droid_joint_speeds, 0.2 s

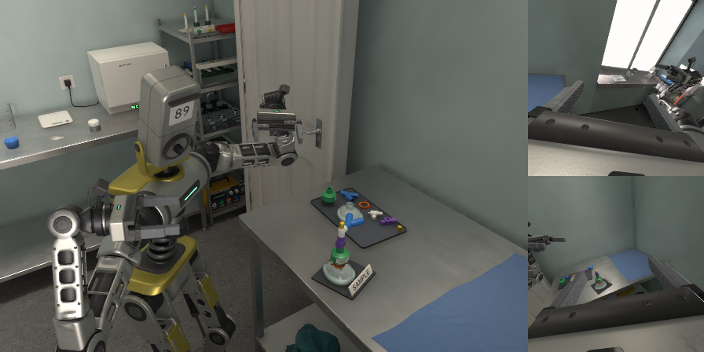R joints 28 65 62 135 -69 89 18, 259 -301 466, 85 52 -8, 52 -85 7, 110. L joints 72 43 -13 124 -80 69 18, 358 92 476, 38 -92 -14, -92 -39 10, 110. Torso joints 451. Base. Camera 705 -917 981, -31 80 -51, 94 35 -3

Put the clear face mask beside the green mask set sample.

[0.01, 0.01, 0.02, 0.01, 0.02, 0.00, 0.02, 0.00, -0.01, 0.02, 0.02, 0.02, 0.02, 0.00, 0.01, 0.00, 0.000, 0.199, 0.005, 0.23]
